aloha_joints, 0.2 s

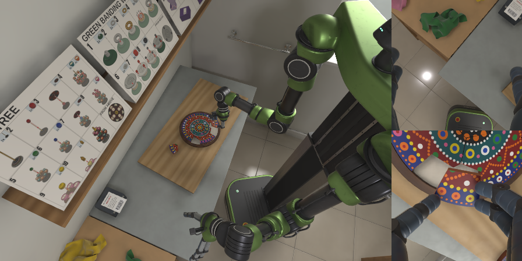R joints 46 -10 99 20 -111 29, 319 -411 102, 17 -15 -97, 27 -94 19, 40, tips 0 -28 145, 12 30 147, -12 29 147. L joints 16 12 125 48 -105 92, 575 260 436, 57 4 -82, 7 -100 0, 126, tips 0 75 145, 12 -74 147, -12 -74 147. Torso joints 812. Base. Camera 579 374 1357, -8 -51 -86, -99 15 0
[0.271, 0.206, 2.187, 0.833, -1.827, 1.611, 1.00, 0.000, 0.075, 0.145, 0.012, -0.074, 0.147, -0.012, -0.074, 0.147, 0.797, -0.177, 1.726, 0.346, -1.939, 0.506, 0.32, 0.000, -0.028, 0.145, 0.012, 0.030, 0.147, -0.012, 0.029, 0.147, 0.812, 0.000, 0.000, 0.000]

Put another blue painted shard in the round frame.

[0.271, 0.206, 2.187, 0.834, -1.829, 1.612, 1.00, 0.000, 0.075, 0.145, 0.012, -0.074, 0.147, -0.012, -0.074, 0.147, 0.779, -0.136, 1.621, 0.507, -1.906, 0.804, 0.20, 0.000, -0.021, 0.143, 0.012, 0.023, 0.145, -0.012, 0.022, 0.145, 0.812, 0.000, 0.000, 0.000]
